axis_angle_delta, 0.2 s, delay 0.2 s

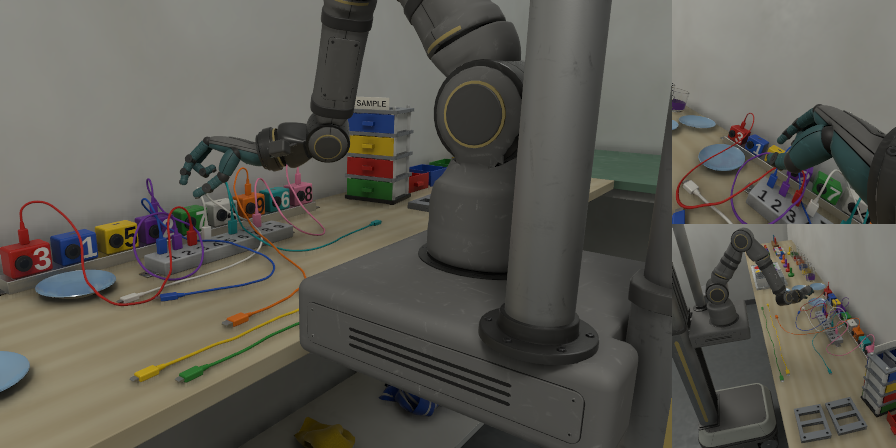R 511 55 149, 37 58 -73, 83 14 54, 9, tips 12 24 105, 13 54 105, 6 37 62. Base. Camera -211 587 326, 62 -74 -26, -77 -64 0

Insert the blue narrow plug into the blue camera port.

position: -4.7 3.8 -3.8; rotation: 0.69 0.51 -0.51 30.3; thumb: 0.0 0.0 0.0; index: 0.0 -0.1 0.0; middle: 0.0 0.0 0.0
base: 0.0 0.0 0.0
